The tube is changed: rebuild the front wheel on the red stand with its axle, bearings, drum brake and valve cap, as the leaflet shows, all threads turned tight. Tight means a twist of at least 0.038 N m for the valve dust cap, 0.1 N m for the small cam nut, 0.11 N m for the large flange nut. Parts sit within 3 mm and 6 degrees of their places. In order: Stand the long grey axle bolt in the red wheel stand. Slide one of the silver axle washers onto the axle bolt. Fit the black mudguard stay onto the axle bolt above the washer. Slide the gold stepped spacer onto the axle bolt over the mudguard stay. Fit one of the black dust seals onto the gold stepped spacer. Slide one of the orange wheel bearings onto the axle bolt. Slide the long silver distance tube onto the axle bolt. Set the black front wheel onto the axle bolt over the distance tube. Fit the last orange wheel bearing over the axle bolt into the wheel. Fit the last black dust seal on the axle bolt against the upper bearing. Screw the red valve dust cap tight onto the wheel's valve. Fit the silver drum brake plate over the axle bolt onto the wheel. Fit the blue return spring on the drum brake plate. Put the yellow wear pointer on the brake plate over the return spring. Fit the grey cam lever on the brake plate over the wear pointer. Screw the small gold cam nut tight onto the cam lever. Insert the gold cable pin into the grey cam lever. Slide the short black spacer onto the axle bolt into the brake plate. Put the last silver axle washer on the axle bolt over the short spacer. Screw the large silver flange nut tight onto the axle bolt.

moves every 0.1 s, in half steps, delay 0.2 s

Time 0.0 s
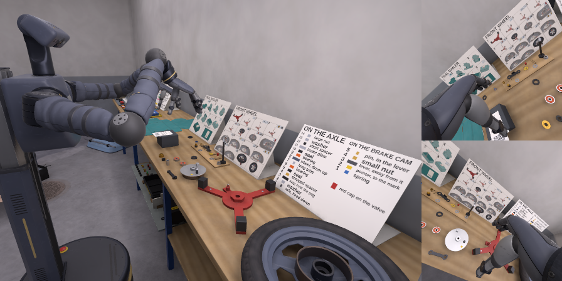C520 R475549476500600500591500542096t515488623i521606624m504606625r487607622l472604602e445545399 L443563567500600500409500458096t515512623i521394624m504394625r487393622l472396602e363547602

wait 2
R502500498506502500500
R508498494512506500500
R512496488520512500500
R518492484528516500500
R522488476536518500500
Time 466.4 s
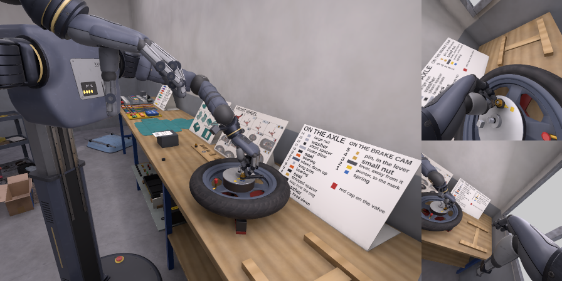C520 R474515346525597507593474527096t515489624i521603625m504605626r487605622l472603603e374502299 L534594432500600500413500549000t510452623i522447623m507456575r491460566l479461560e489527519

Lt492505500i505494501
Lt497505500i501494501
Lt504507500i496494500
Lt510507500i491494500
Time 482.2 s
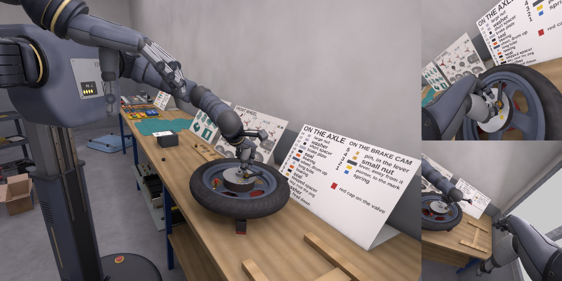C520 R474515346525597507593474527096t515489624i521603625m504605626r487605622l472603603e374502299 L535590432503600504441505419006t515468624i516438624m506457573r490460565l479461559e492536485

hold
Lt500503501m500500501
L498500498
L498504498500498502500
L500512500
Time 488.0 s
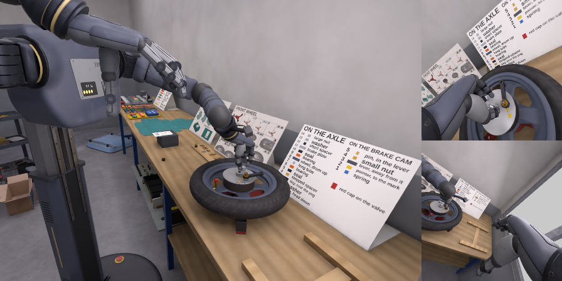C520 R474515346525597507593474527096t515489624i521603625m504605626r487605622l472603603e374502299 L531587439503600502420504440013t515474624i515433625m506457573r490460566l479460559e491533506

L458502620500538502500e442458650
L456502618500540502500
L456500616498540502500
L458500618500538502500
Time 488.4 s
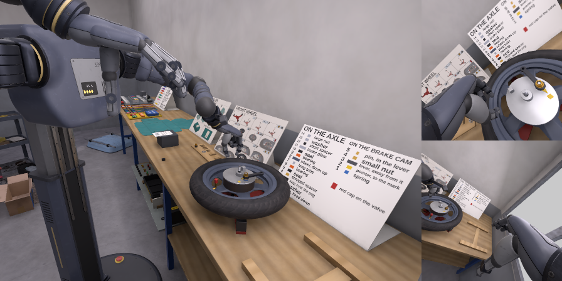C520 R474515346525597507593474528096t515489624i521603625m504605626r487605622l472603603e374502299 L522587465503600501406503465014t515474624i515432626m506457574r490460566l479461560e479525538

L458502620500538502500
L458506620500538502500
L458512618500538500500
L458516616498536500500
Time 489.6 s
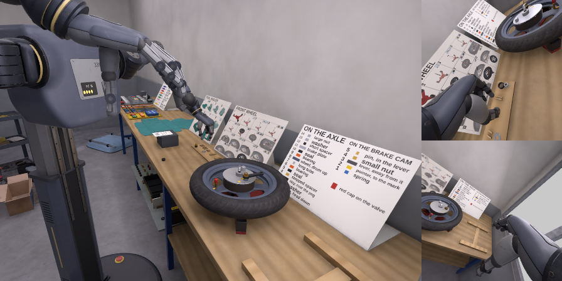C520 R474515346525597507593474527096t515489624i521603625m504605626r487605622l472603603e374502299 L494600541501600500411501546014t515474624i515432626m506457574r490460566l479461560e428488568

L462540610500532500500
L462538604500530500500
L466536596500528502500
L472530578500522502500
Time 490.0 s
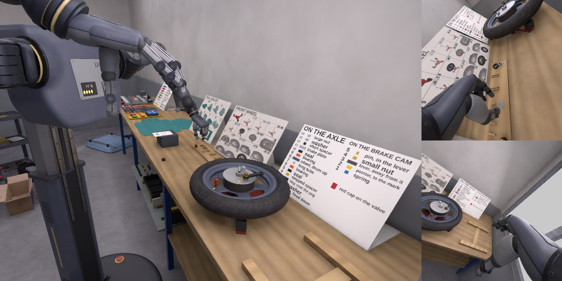C520 R474515346525597507593474527096t515489624i521603625m504605626r487605622l472603603e374502299 L485609566501600500425500566014t515474624i515432626m506457574r490460566l479461560e433494569

L480520554500516500500
L490510530502510500500
L496504512
hold
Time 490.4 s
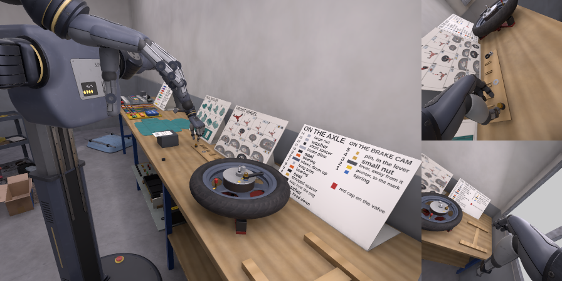C520 R474515346525597507593474527096t515489624i521603625m504605626r487605622l472603603e374502299 L480614581500600500436500577014t515474624i515432626m506457574r490460566l479461560e439502568

hold
hold
L504510496
L508520490
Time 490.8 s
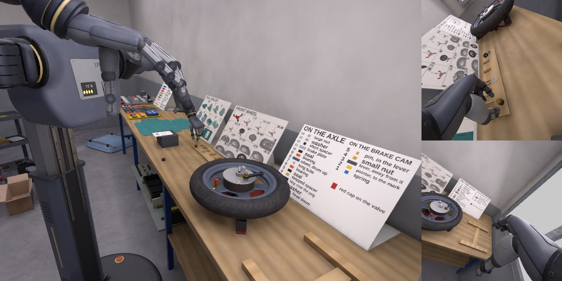C520 R474515346525597507593474527096t515489624i521603625m504605626r487605622l472603603e374502299 L479615582500600500436500577014t515474624i515432626m506457574r490460566l479461560e439503567

L506522490
L504520494
L500520498
L500518500
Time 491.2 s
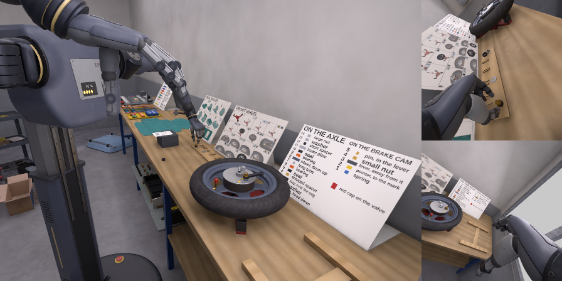C520 R474515346525597507593474527096t515489624i521603625m504605626r487605622l472603603e374502299 L481619580500600500436500577014t515474624i515432626m506457574r490460566l479461560e442506567

L500510500
hold
L500500500
Lt500496500i500505500
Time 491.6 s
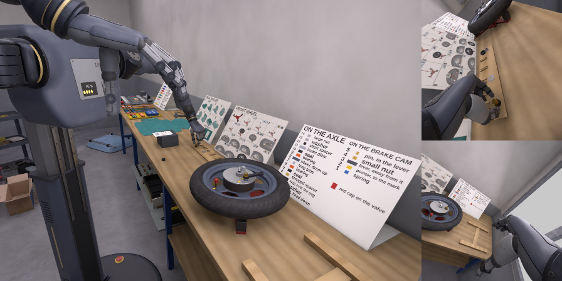C520 R474515346525597507593474527096t515489624i521603625m504605626r487605622l472603603e374502299 L481622580500600500436500577014t515474624i515432626m506457574r490460566l479461560e443508566

Lt500495500
Li500506500
Lt500496500i500506500
Lt500497500i501506500
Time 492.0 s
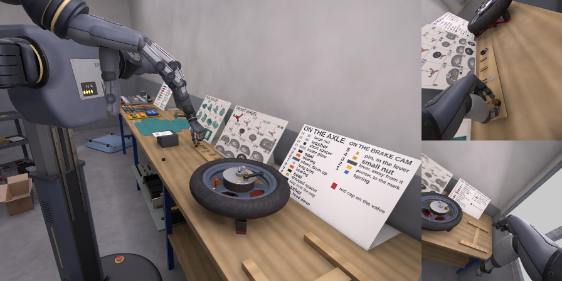C520 R474515346525597507593474527096t515489624i521603625m504605626r487605622l472603603e374502299 L481622580500600500436500577008t515469624i515437626m506456574r490460566l479461560e443508566

Lt500497500i501506500
Lt500496500i500501499
Lt500498499i500505498
Lt500494498i501509497m500500498r500500498l500499498
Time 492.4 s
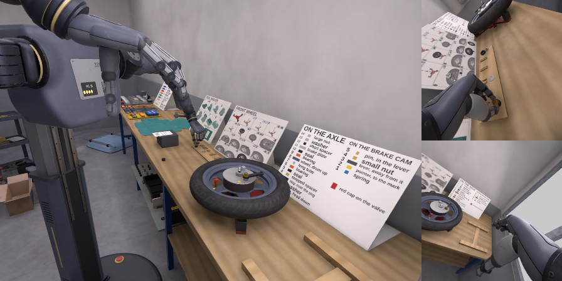C520 R474515346525597507593474527096t515489624i521603625m504605626r487605622l472603603e374502299 L481621580500600500436500577003t515467625i516441626m506456574r490460566l479461560e443508566

Lt501492497i502511497m500500497r500500497l500500497
Lm500500497r500500497l501500497
Lm500500497r500500497l501500497
Li501509497m500500497r500500497
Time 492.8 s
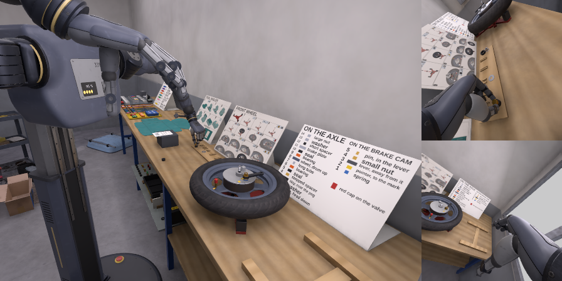C520 R474515346525597507593474527096t515489624i521603625m504605626r487605622l472603603e374502299 L481622580500600500436500577002t515466624i516442626m506456572r490460563l479461557e443508566

Lm500500497r500500497l500500498
Lm500500497r500500497l500500498
L498496500
L498484500m500500497r500499498l500499498
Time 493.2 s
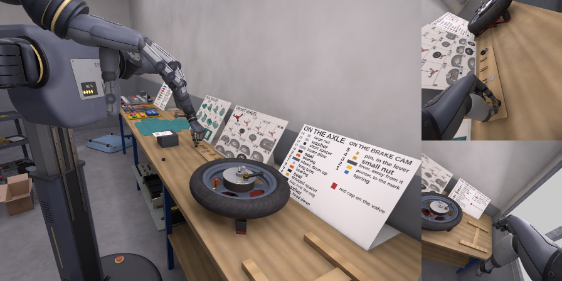C520 R474515346525597507593474527096t515489624i521603625m504605626r487605622l472603603e374502299 L481622580500600500436500577002t515466624i516442626m506456568r490460560l479461554e443508566

L502470496
L510462482m500500497r500499498l500499498
L518460462498500500500
L532454436
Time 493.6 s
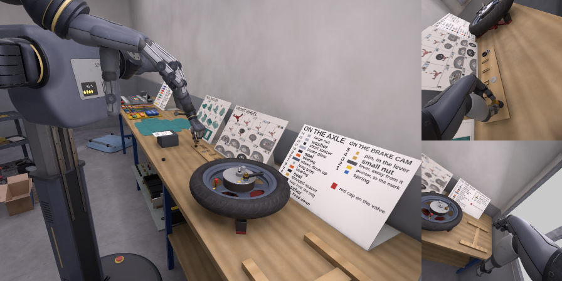C520 R474515346525597507593474528096t515489624i521603625m504605626r487605622l472603603e374502299 L482615577500600500436500577002t515467624i516442626m507456564r491459557l479459552e440503567

L544448416m500499498r499498499l500499499
L550444406
L552442400
L552444398
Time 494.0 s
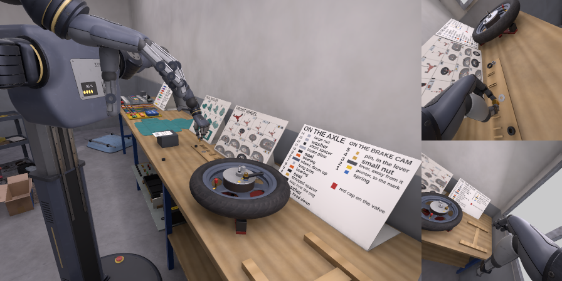C520 R474515346525597507593474527096t515489624i521603625m504605626r487605622l472603603e374502299 L490605561500600500436500577003t515467624i516442626m507455563r490458556l478458551e434494568

L552448398
L554454394
L556460392
L556470396
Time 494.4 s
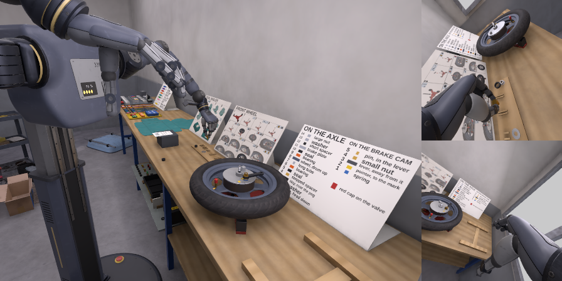C520 R474515346525597507593474527096t515489624i521603625m504605626r487605622l472603603e374502299 L503593536500600500437500577003t515467624i516442626m507455562r490458556l478458551e436488567

L554476400
L548484408e538528492
L542490416498502500500e530546496
L540494422
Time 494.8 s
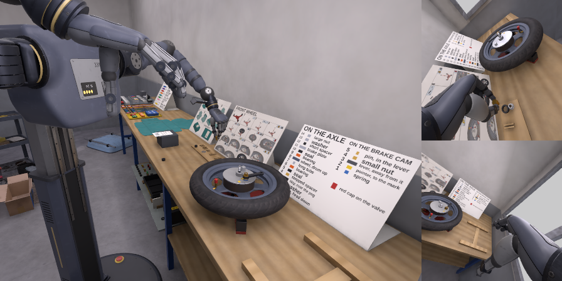C520 R474515346525597507593474527096t515489624i521603625m504605626r487605622l472603603e374502299 L513589517499600500437500577003t515467624i516442626m507455562r490458556l478458551e445491564

L536496430
L538496436e484658496
L540496438500498496500e502648474
L542498428e526620456
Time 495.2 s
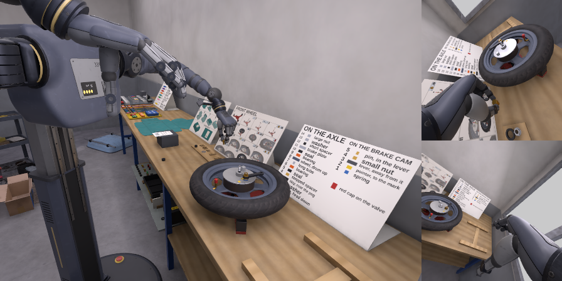C520 R474515346525597507593474527096t515489624i521603625m504605626r487605622l472603603e374502299 L521588501499600499437500578003t515467624i516442626m507455562r490458556l478458551e446516564

L548500408e550606436
L558498390
L560498384
L558498386
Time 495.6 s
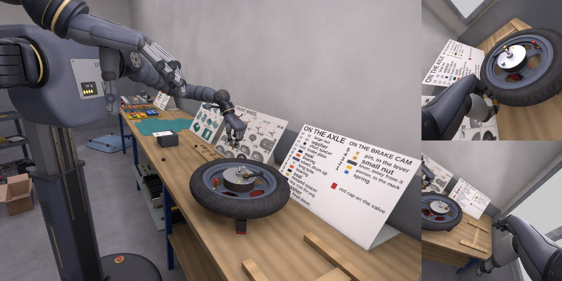C520 R474515346525597507593474527096t515489624i521603625m504605626r487605622l472603603e374502299 L532588482500600499437500578003t515467624i516442626m507455562r490458556l478458551e456541551

L558498386
L556498390
L552500398
L544500412
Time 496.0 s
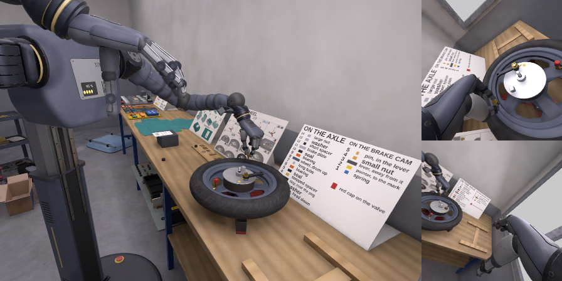C520 R474515346525597507593474527096t515489624i521603625m504605626r487605622l472603603e374502299 L546588454500600500437500578003t515467624i516442626m507455562r490458556l478458551e471551528

L532500436
L520500462
L508500486
L502500498
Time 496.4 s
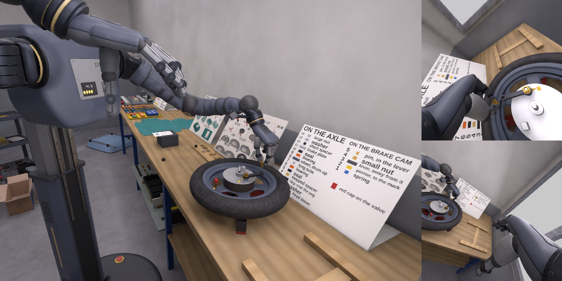C520 R474515346525597507593474527096t515489624i521603625m504605626r487605622l472603603e374502299 L552588442500600500437500578003t515467624i516442626m507455562r490458556l478458551e479551513

hold
hold
L494504492
L488508486
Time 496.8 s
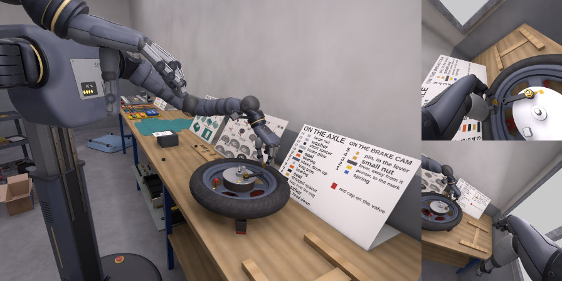C520 R474515346525597507593474527096t515489624i521603625m504605626r487605622l472603603e374502299 L553588441500600499437501578003t515467624i516442626m507455562r490458556l478458551e479551512

L488508486
L492506492
L496508496
L498510498
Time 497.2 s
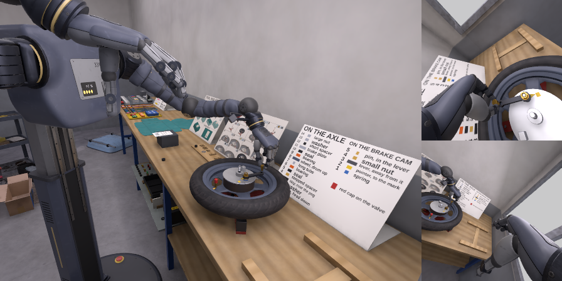C520 R474515346525597507593474527096t515489624i521603625m504605626r487605622l472603603e374502299 L551590439500600499437501578003t515467624i516442626m507455562r490458556l478458551e478553512

L500508500
L500508500
L500510500
L500510500
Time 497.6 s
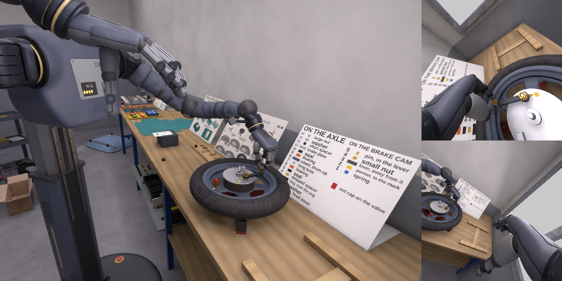C520 R474515346525597507593474527096t515489624i521603625m504605626r487605622l472603603e374502299 L551592439500600499437501578003t515467624i516442626m507455562r490458556l478458551e478553511

L500510500
L500510500
hold
L500502500
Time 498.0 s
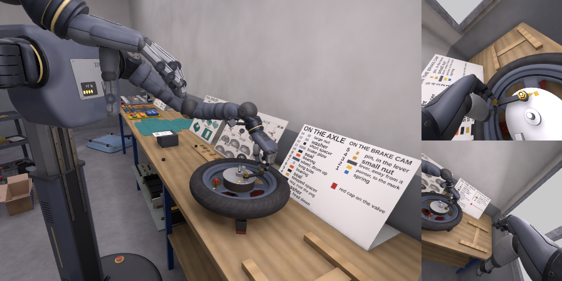C520 R474515346525597507593474527096t515489624i521603625m504605626r487605622l472603603e374502299 L551594439500600499437501578003t515467624i516442626m507455562r490458556l478458551e478554511

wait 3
L500500504500498500500
L500500506
L500500506500498500500
L500500506500498500500
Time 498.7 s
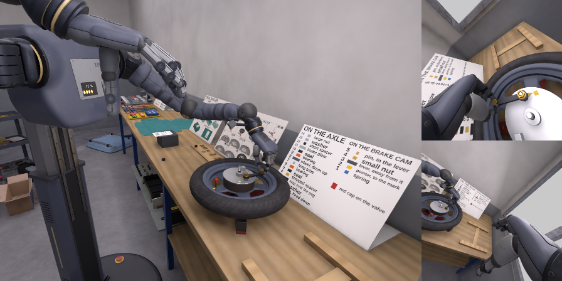C520 R474515346525597507593474527096t515489624i521603625m504605626r487605622l472603603e374502299 L551594439500600499436501577003t515467624i516442626m507455562r490458556l478458551e477554511

hold
hold
hold
Lt500496499i501505499
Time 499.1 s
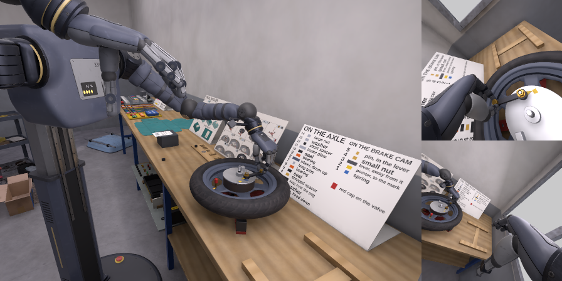C520 R474515346525597507593474527096t515489624i521603625m504605626r487605622l472603603e374502299 L551594440500600499436501576003t515467624i516442626m507455562r490458556l478458551e477554512

Lt500499500i500501500
Lt500502500i500499500
Lt500503500i500497500
Lt500504500i499496500
Lt500505500i499493499m500500502r500501502l500501501
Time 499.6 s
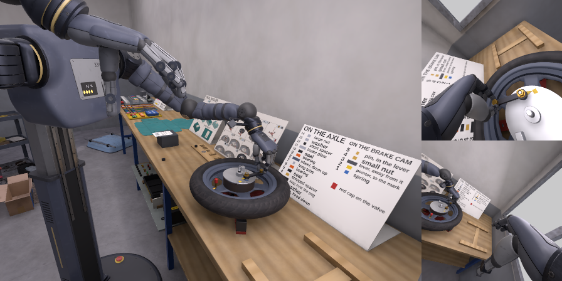C520 R474515346525597507593474527096t515489624i521603625m504605626r487605622l472603603e374502299 L551594440500600499436501577006t515469624i516441626m507455562r490458556l478458551e477554512

Lt500502500m500503504r500503503l501502505
Lm500500505r500501506l500501504
Li500499500m500502505r500501504l501502504
Lm500500507l501501504
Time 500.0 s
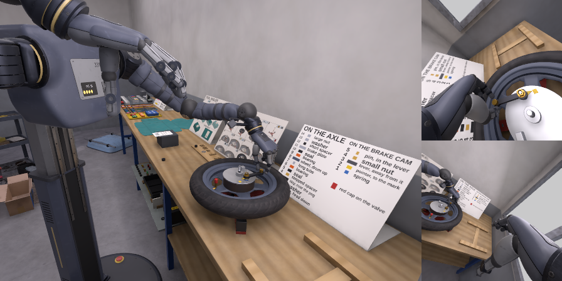C520 R474515346525597507593474527096t515489624i521603625m504605626r487605622l472603603e374502299 L551594440500600499436501577012t515472624i515434625m507457565r490460559l478460554e477554512

Lr500500502l501501504
Lr500500502
Lm499500502r500500502
Lm499500502r500500502
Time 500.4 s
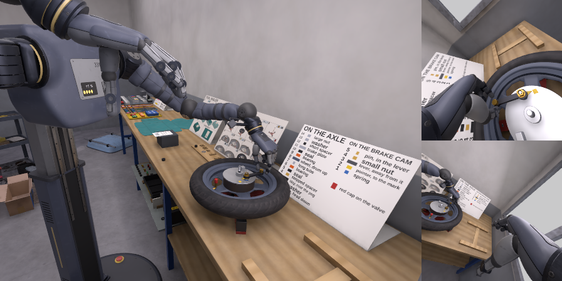C520 R474515346525597507593474527096t515489624i521603625m504605626r487605622l472603603e374502299 L551594440500600499436501577012t515472624i515434625m507457573r490460564l479461559e477554512

Lr500500502
L500500498500494500500t500502500i500499500e490518484
L498500498500484500500e470548456
L498500498500476500500i500499500e456568428
L498502500502470500500e450568410
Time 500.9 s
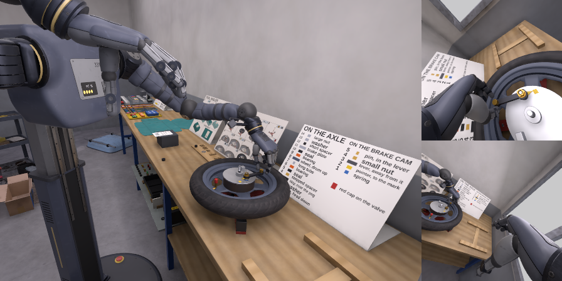C520 R474515346525597507593474527096t515489624i521603625m504605626r487605622l472603603e374502299 L551594440500600499433501574013t515473624i515433625m506457574r490460566l479461559e474559508

L498504502502468502500e452554408
L498504502502470502500e458536416
L498506502502478500500e470522440
L498512502
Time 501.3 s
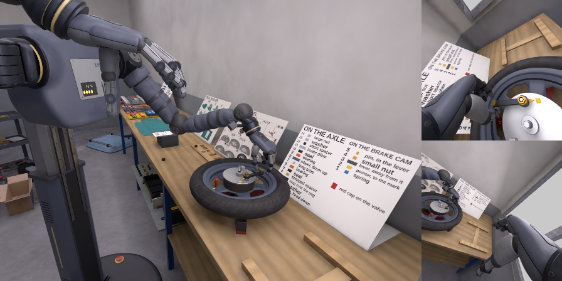C520 R474515346525597507593474527096t515489624i521603625m504605626r487605622l472603603e374502299 L550594440499600499419500558014t515474624i515432625m506457574r490460566l479461559e464571489

L500512504
hold
L500502500
L500500498500498500500t500497500i500503500
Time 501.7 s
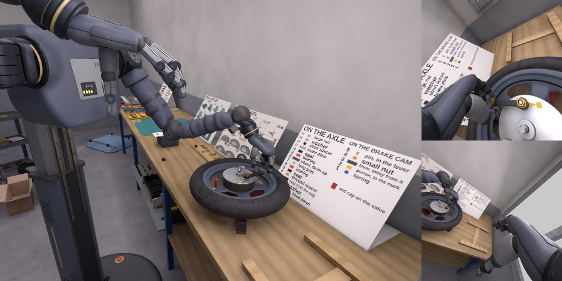C520 R474515346525597507593474527096t515489624i521603625m504605626r487605622l472603603e374502299 L550597440500600500415500552014t515474624i515432625m506457574r490460566l479461559e462572486

Lt500496500i500504500
Li500504500
Lt500497500i500504500
Lt500497500i500504500
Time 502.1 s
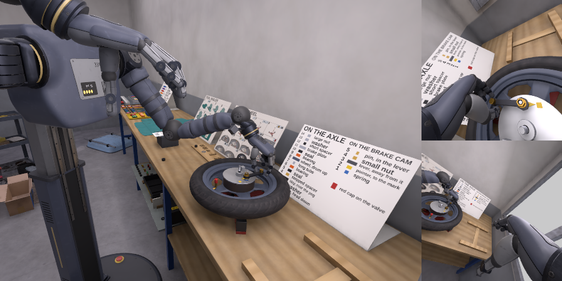C520 R474515346525597507593474527096t515489624i521603625m504605626r487605622l472603603e374502299 L550597440500600500414500552009t515471624i516436625m506457574r490460566l479461559e462572486

Lt500497500i500505500
Lt500499500i500503500
Lt500492498i501509497m500500499r500500499
Lt502483494i503517493m500500497r500500497l500499498
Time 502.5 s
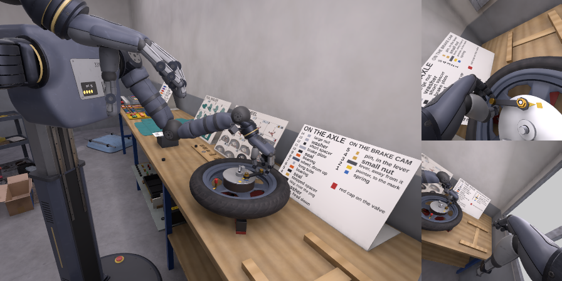C520 R474515346525597507593474527096t515489624i521603625m504605626r487605622l472603603e374502299 L550597440500600500414500552006t515469624i515439626m506457574r490460566l479461559e462572486

Lt503476490i505524489l501500497
Li504522490m500500497r500500497l501500497
L498500500t502484495i503516494m500500497r500500497l501499497
L496500500t501491498i502509497m500500497r500500497l500500498
